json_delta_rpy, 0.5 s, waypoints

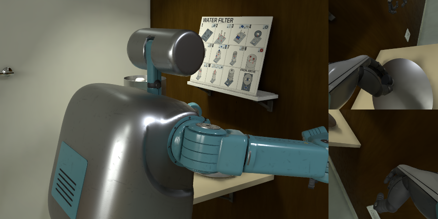R 686 -128 72, 0 0 -100, 93 36 0, 20, tips 16 23 106, 17 72 108, 6 43 74. L 617 293 52, -1 1 -100, -81 58 1, 26, tips 16 -24 124, 24 -66 126, 6 -64 125. Base. Camera -395 -864 618, 53 82 -23, 84 -54 1

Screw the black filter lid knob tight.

{"right": {"position": {"x": 0.1, "y": 0.0, "z": -0.1}, "thumb": {"thumb_x": -0.1, "thumb_y": -0.1, "thumb_z": 0.0}, "index": {"index_x": 0.2, "index_y": 0.0, "index_z": 0.0}, "middle": {"middle_x": 0.0, "middle_y": 0.3, "middle_z": -0.4}}, "left": {"position": {"x": 1.4, "y": 0.1, "z": -0.1}, "rotation": {"roll": -0.5, "pitch": 0.0, "yaw": -49.2}, "grip": 0.11, "thumb": {"thumb_x": 1.2, "thumb_y": -21.0, "thumb_z": -6.0}, "index": {"index_x": -1.7, "index_y": 11.7, "index_z": -3.2}, "middle": {"middle_x": -0.4, "middle_y": 10.6, "middle_z": -4.0}}, "base": {"forward": 0.1, "left": 0.1, "turn_left": 0.0}}
